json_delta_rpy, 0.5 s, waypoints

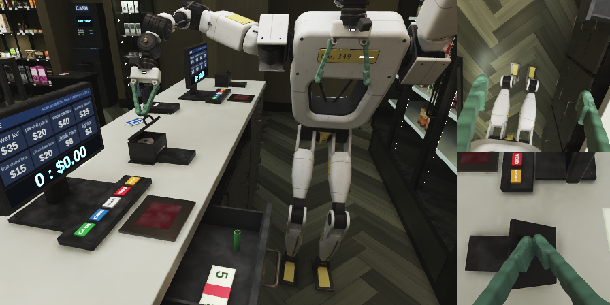R 437 -710 1130, 55 3 -83, 13 -99 5, 0. L 430 -56 1271, 0 0 -100, 0 -100 0, 124. Camera 1344 -220 1459, -88 -17 -44, -19 98 0

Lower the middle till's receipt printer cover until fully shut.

{"right": {"position": {"x": 1.7, "y": 39.6, "z": -40.5}, "rotation": {"roll": 0.3, "pitch": 0.0, "yaw": 0.2}}, "left": {"position": {"x": 0.1, "y": 0.0, "z": 0.0}}}
